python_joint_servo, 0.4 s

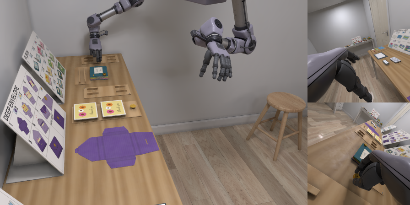R joints -11 52 67 98 -67 -102, 285 -551 41, 2 -2 -100, 41 91 -1, 12, tips 15 31 124, 21 59 125, 5 57 125, -11 40 59, -27 38 54. L joints -27 6 138 -43 -74 78, 330 401 300, 45 18 -87, -30 -89 -34, 96, tips 15 12 123, 26 -105 124, 5 -106 125, -16 -106 122, -40 -102 103. Torso joints 683. Base. Camera 1123 1031 752, -55 -66 -50, -78 63 3
right.servo_j([-0.185, 0.910, 1.177, 1.709, -1.174, -1.778])
right.gripper.move(0.012)
right.move_thumb(0.015, 0.031, 0.124)
right.move_index(0.021, 0.059, 0.125)
right.move_middle(0.005, 0.057, 0.125)
right.move_ring(-0.011, 0.040, 0.059)
right.move_little(-0.027, 0.038, 0.054)
left.servo_j([-0.472, 0.101, 2.403, -0.753, -1.285, 1.359])
left.gripper.move(0.096)
left.move_thumb(0.015, 0.012, 0.123)
left.move_index(0.026, -0.105, 0.124)
left.move_middle(0.005, -0.106, 0.125)
left.move_ring(-0.016, -0.106, 0.122)
left.move_little(-0.040, -0.102, 0.103)
torso.move(0.683)
base.move(0.000, 0.000, 0.000)

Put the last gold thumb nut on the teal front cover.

right.servo_j([-0.404, 0.995, 1.676, 1.454, -0.927, -1.620])
right.gripper.move(0.000)
right.move_thumb(0.017, 0.043, 0.121)
right.move_index(0.020, 0.053, 0.123)
right.move_middle(0.005, 0.052, 0.123)
right.move_ring(-0.012, 0.042, 0.056)
right.move_little(-0.027, 0.039, 0.051)
left.servo_j([-0.472, 0.103, 2.402, -0.753, -1.285, 1.360])
